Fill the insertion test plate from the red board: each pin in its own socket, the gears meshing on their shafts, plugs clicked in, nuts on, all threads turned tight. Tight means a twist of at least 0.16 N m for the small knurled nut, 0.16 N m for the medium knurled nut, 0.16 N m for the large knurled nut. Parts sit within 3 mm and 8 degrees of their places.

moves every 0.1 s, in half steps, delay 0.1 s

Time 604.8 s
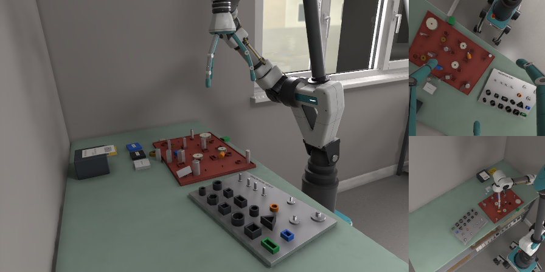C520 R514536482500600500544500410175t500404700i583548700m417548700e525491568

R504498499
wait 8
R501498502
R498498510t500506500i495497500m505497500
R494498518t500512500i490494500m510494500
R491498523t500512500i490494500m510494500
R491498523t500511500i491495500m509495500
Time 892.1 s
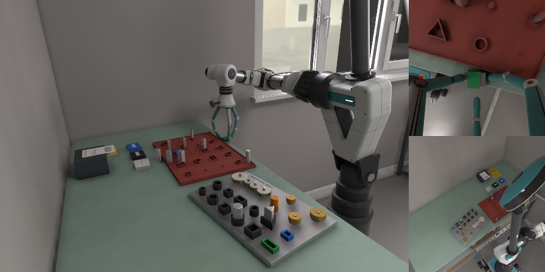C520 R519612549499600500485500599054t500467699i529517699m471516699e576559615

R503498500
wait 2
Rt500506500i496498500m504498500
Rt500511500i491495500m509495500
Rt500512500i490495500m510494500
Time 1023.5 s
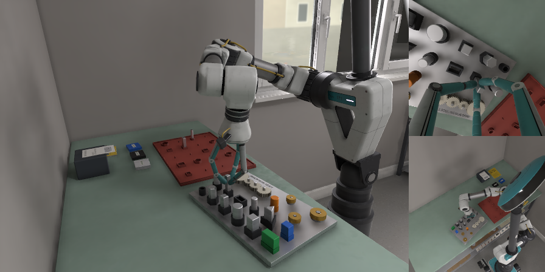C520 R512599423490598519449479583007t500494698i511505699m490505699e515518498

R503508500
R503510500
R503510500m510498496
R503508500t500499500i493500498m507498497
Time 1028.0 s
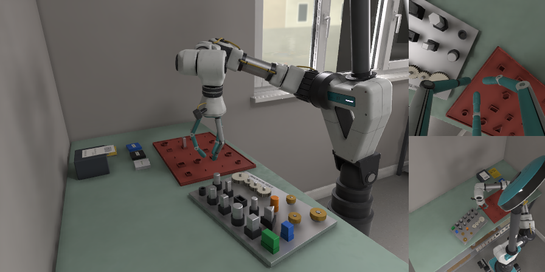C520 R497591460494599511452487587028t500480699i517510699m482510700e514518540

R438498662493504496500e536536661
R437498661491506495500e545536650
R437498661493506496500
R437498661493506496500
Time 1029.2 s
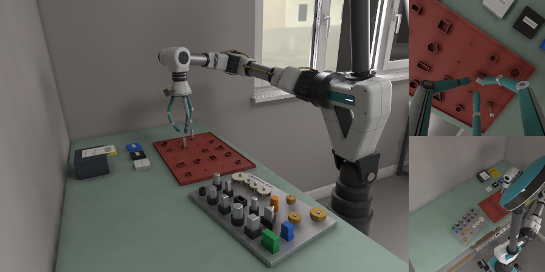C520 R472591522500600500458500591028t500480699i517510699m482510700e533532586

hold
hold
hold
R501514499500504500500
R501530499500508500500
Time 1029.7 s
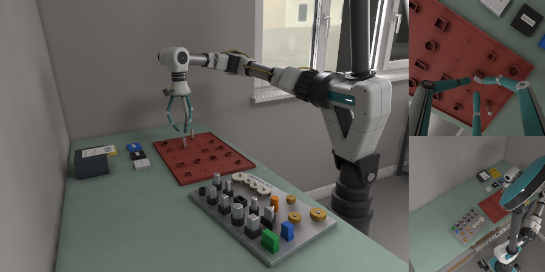C520 R472592524500600500458500591028t500480699i517510699m482510700e534532587

R501546499500510500500
R501550499
R503548500
R503542500
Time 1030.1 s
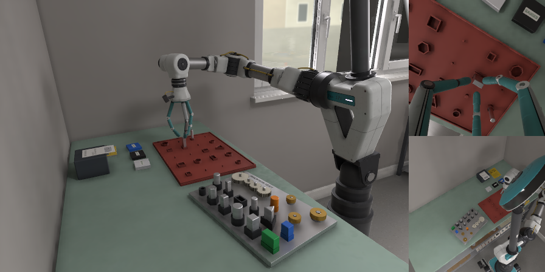C520 R472598523500600500462500593028t500480699i517510699m482510700e534534587

R503528500
hold
hold
Rt500502500i498499500m503499500
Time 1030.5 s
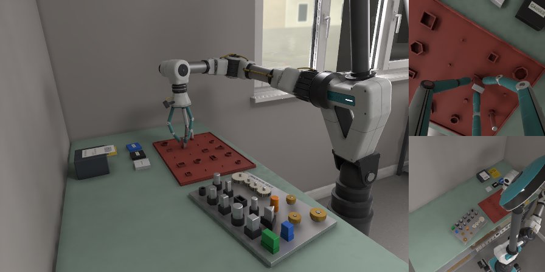C520 R472603524500600500462500593028t500480699i517510699m482510700e534536588

Rt500505500i496498500m504498500
Ri496498500m504498500
Rt500505500i496498500m504497500
Rt500505500i496498500m504497500
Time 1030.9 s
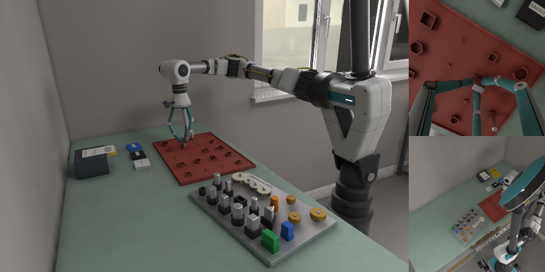C520 R472603524500600500462500593019t500484699i514508699m486508699e534537588

Rt500505500i496498500m504498500
Rt500501500i496497500m505498500
Rt500502499i497498499m504498498
Rt500506497i492496496m508495496
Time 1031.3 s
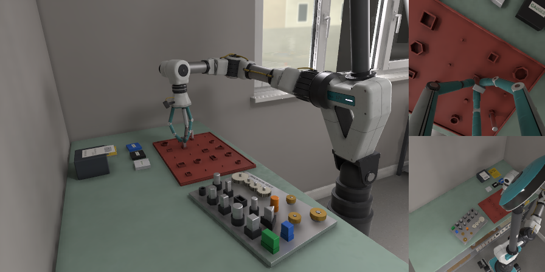C520 R472603524500600500462500593012t500488700i511506700m489506700e534537588

hold
Rt500505498
Rt500504499
Rm508497497
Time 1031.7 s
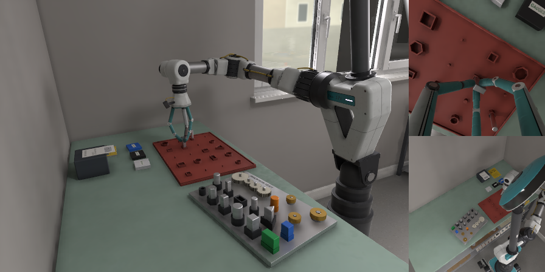C520 R472603524500600500462500593010t500489698i510506699m489505699e534537588

Ri493497498
hold
hold
R503474497
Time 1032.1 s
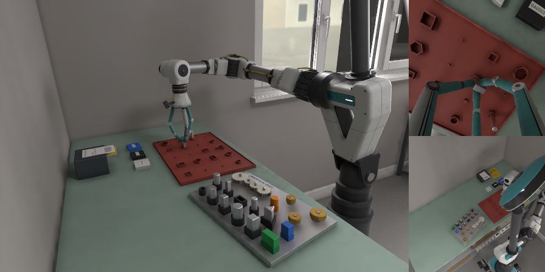C520 R472603524500600500462500593010t500490699i511506699m490505699e534537588

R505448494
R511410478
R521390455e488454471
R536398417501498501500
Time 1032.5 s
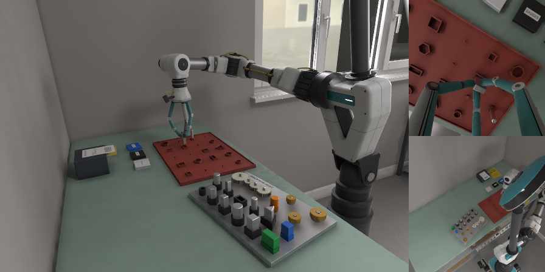C520 R472595522500600500462501593010t500490698i511506699m490505699e534535587

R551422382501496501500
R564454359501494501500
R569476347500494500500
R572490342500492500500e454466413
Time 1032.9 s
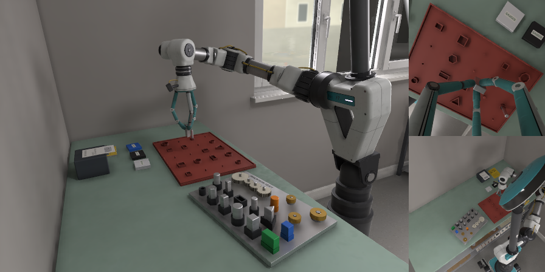C520 R479584505499600500461499592010t500490698i511506699m490505699e529527579

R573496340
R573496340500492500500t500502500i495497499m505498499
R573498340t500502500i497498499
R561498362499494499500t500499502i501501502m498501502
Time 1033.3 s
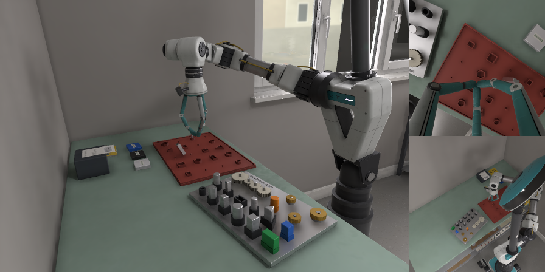C520 R491583477499600501457499590000t500493698i506503698m495503698e520520560

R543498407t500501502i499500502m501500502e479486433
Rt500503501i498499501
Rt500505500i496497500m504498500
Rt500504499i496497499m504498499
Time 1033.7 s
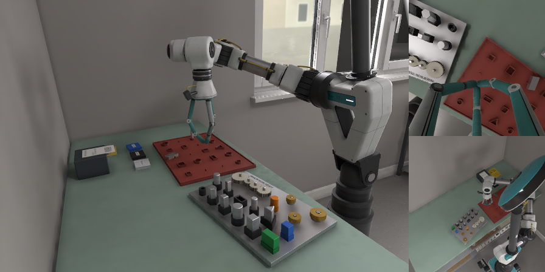C520 R496583466500600501455499590000t500494700i506504700m494503700e517518552

Rt500506497i493496497m507496497
R500498503499502501500t500505497i494496497m506496497
R496500513496510504500t500497499i501500498m499500498
R489502528491522510500t500486500i511506500m489506500
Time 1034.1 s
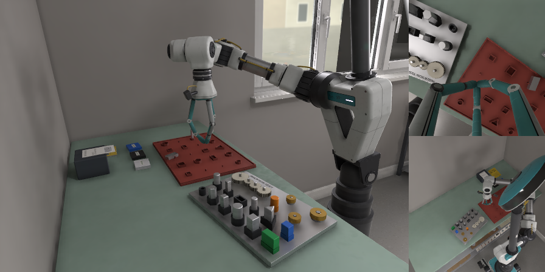C520 R496583466500600500456500590000t500495699i505503700m495503699e517518552

R478504545484536515500t500481500i516509500m484509500
R470506561476548518500i514508501m486508501
R465508573470556519500t500494500
R462508579466560520500
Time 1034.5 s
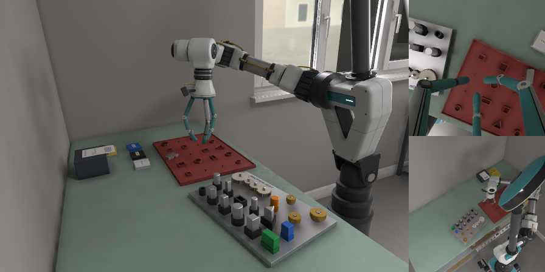C520 R491585474489599490477507597037t500475699i521512700m479512699e522521566

R462510581463562518500
R461510580461562516500e575556626
R459512582458560514500e582562619
R459512582455560511500e589568614
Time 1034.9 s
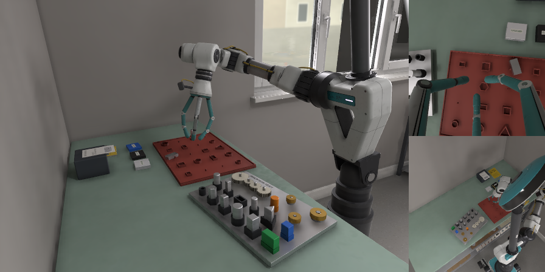C520 R484586484477595478504524597037t500475699i522512700m478512700e530528581

R459514582452558508500e592574604
R459512582451556507500
R461512580449554506500
R461516580448552504500
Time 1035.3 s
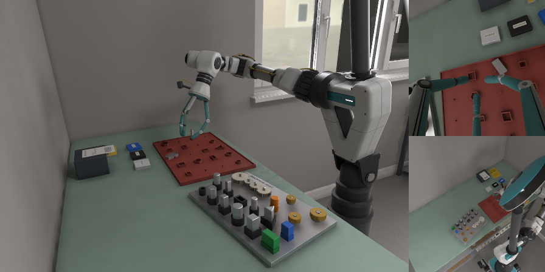C520 R476588496463586464531548582037t500475699i522512700m478512700e544538597

R462526576448550502500
R466536566453542501500
R476548548465530501500
R486548528479518500500
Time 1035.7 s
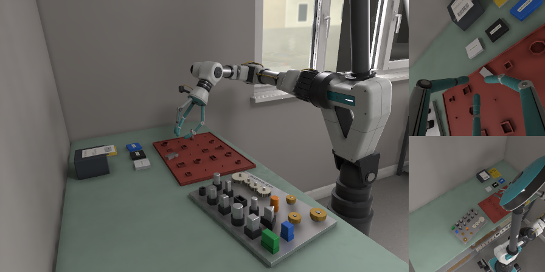C520 R470591507452574453548567556037t500475699i522512700m478512700e559549608

R495536514
R499518504
hold
hold
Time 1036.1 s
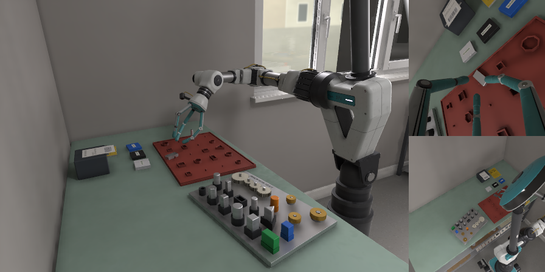C520 R468597510449571451551571549037t500475699i522512700m478512700e565552611

hold
R495510490
R488522484499498501500
R482534476
R479538476
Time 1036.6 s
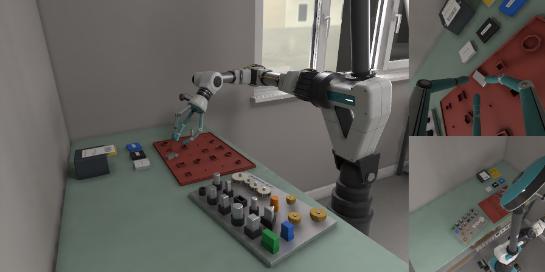C520 R467598509449571451551571549037t500475699i522512700m478512700e564552610

R482538478
R485532481
R491522486
hold
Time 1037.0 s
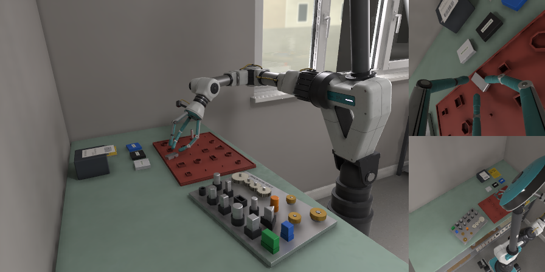C520 R464605505449570450551571549037t500475699i522512700m478512700e560551608

hold
R503500497
hold
hold
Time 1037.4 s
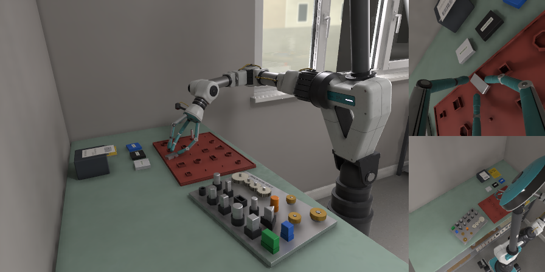C520 R463606505449570450551571549037t500475699i522512700m478512700e558551608

hold
R503500497
R503504497
R501508499
R503510500
R503510500503500500500
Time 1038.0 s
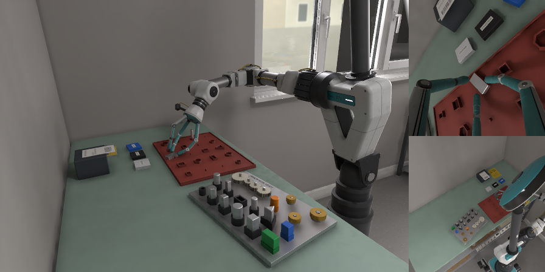C520 R463607504449570450551571549037t500475699i522512700m478512700e558551608

R501510499
R503506497
hold
hold
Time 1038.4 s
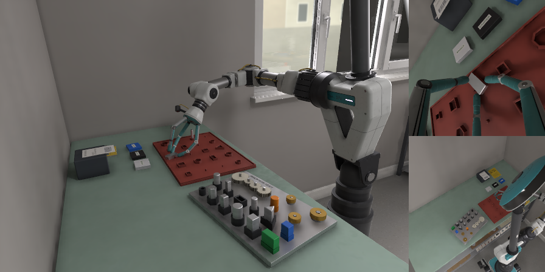C520 R463609505449571451551570550037t500475699i522512700m478512700e558551607

Rt500502500i497499500m503499500
Rt500504500i495498500m505498500
Rt500504500i495498500
R503498497t500504500i495497500m504498500
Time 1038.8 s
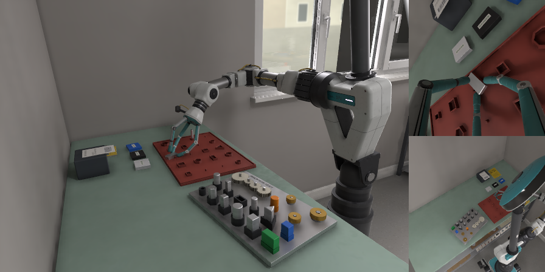C520 R463609505449571451551570550029t500479699i518510700m482510700e558551607

Rt500504500i495497500m504497500
Rt500504501i500500499m501500500
Rt500504500i500501499m500501499
Rt500505500m500501499
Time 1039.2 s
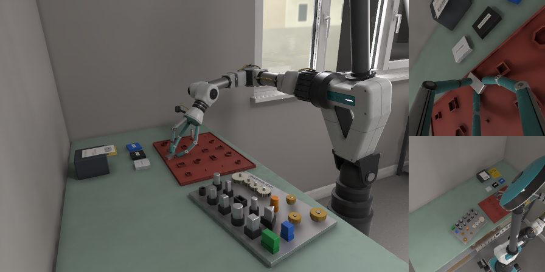C520 R463610504449571451551570550025t500483700i517509700m482509700e558551607

Rt500506500
hold
Rt500505500
Rt500505500
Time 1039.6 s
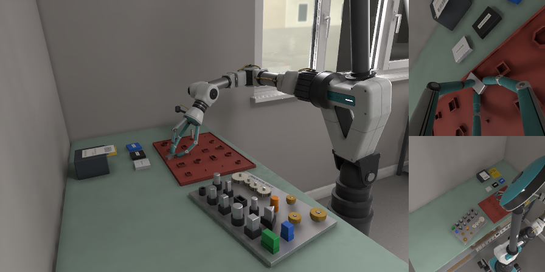C520 R463610504449571451551570550021t500490700i517510699m482510699e558551607

Rt500505500
Rt500502500
R503498500t500503498i494497498m506497498
Rt500504497i492495497m508496497
Rt500504498i493496498m507496498
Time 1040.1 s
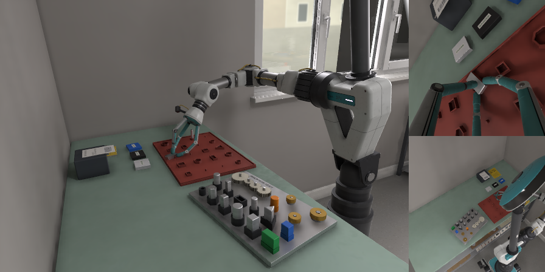C520 R463610504449571451551570550015t500496698i517509699m483509699e558551607

Rt500502500
Ri493498498
Ri492498498m507498498
R503498497t500502499m508498498
hold
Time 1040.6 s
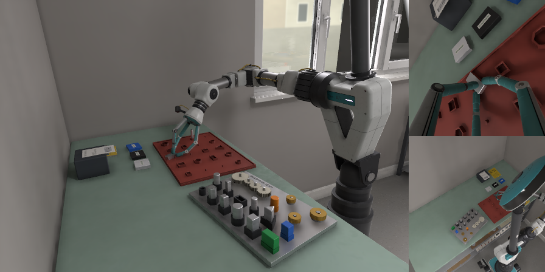C520 R463610505449571451551570550014t500497698i516508699m483508699e558551607

hold
Rm508497498
R504494498t500503499i489496497m510496497
R504482498t500505498i487494496m513495496
R503466500t500506498i486494496
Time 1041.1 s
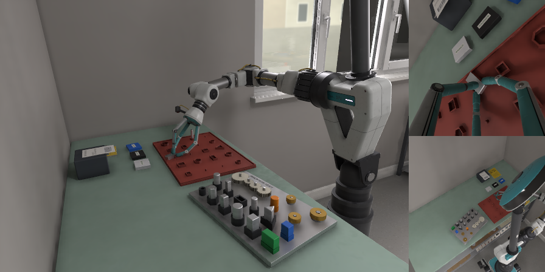C520 R463610505449571451551570550013t500498698i516508699m483508699e558551607

R501450499m514495496
R501440499t500504499i486496496
R503440497
R504448498
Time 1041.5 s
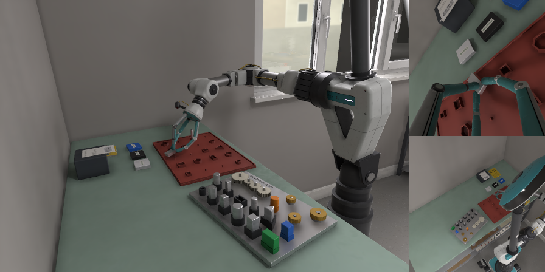C520 R463604505449571451551571550012t500500697i516508699m483508699e558551607

R503462497i485495495m515495495
hold
Rt500503499i485496495
hold
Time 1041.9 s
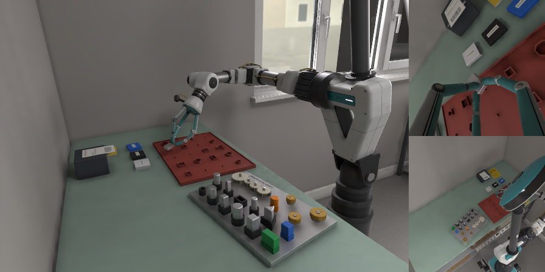C520 R463598505449571451551570550011t500500697i515508699m483508699e558550607

Rm515496495
hold
R504492498
R504474498
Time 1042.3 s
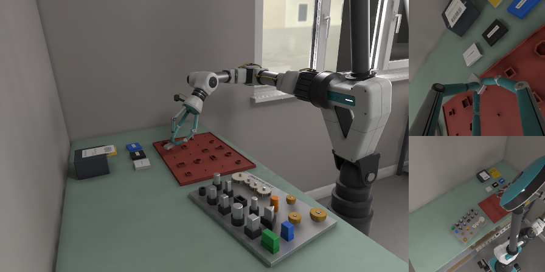C520 R463597504449571451551570550012t500500697i515508699m483508699e558550607

R507450493503498503500
R520426472513484512500t500502499
R537416447525466523500
R552430421540448533500
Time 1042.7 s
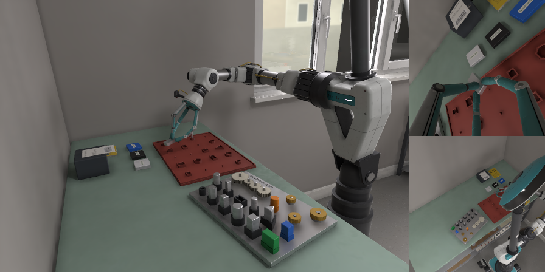C520 R463592504449571452549570552012t500500697i515508699m483508699e557549607

R565456403549438541500
R570480394556430545500i484496495
R574490390557426548500
R576494388558424546500t500502500
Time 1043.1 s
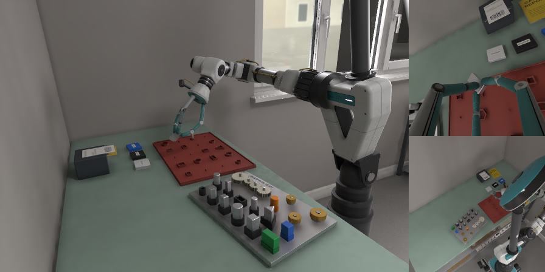C520 R472584491449573453516561577012t500499697i515508699m483508699e549544602

R576496388558424546500t500501500m516497496
R576496388559424545500
R574498387558424543500
R574496387558422543500i484497495m516496495e443392398
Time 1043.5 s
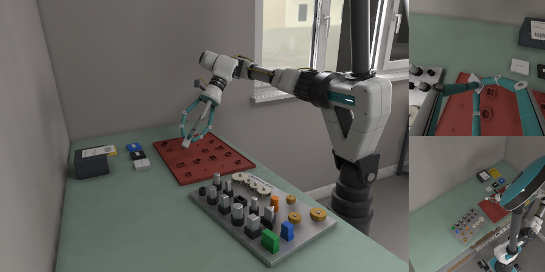C520 R484584471450575457464528589012t500499698i515508699m483509699e534535588

R576496388558422543500
R574494390558422543500
R576496391558422541500m516497495
R573498391558422541500e461424363
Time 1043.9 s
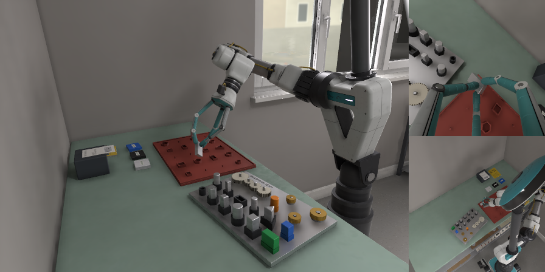C520 R494583456450576459432494573012t500499698i515508699m483509699e527521574

R574498390556422539500t500501500e471426359
R574498390556420539500
R576498388557420538500
R576498388557418538500
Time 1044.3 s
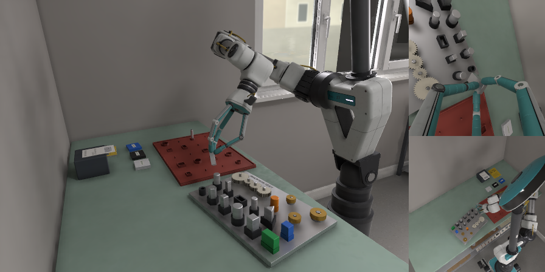C520 R504583439450578462414460532012t500499698i515508699m483509699e521509551

R574502389556420536500e507452348
R571522397553424534500e510466354
R561544410546434530500
R544560435532452521500
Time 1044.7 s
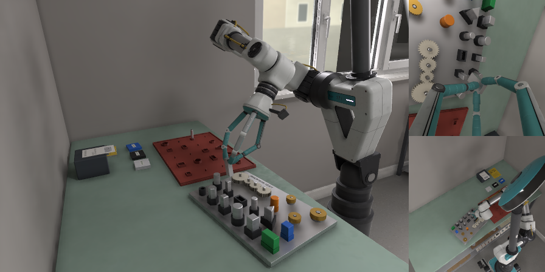C520 R515584422450579465421442480012t500499698i515508699m483509699e521500526

R528562463519472512500
R515544484
hold
hold
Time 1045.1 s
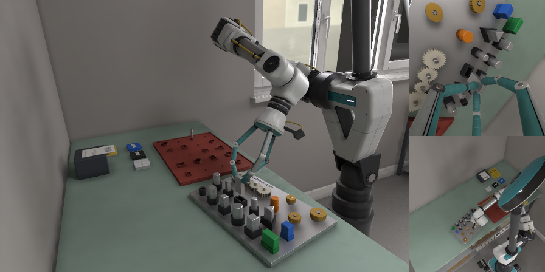C520 R520593414450580467433440456012t500499698i515508699m483509699e521501512

hold
hold
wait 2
R503500500500500503500
R503502500
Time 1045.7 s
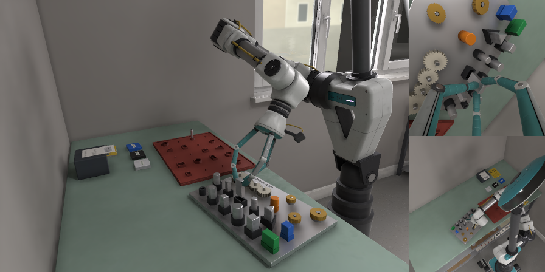C520 R521595414450580467433440456012t500499698i515508699m483509699e521501512

R504504498499500504500
R503504497499502504500
R503506497499502504500
R503506497499502504500
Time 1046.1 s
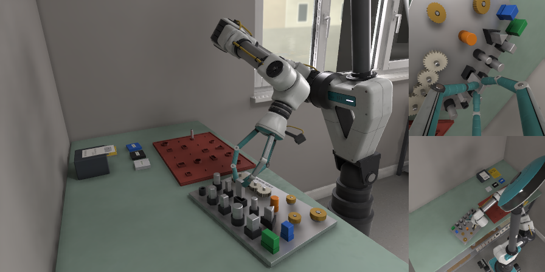C520 R521595414449579466434439456012t500499698i515508699m483509699e521501511

R503510497
R503510500
R503512500
R503512500
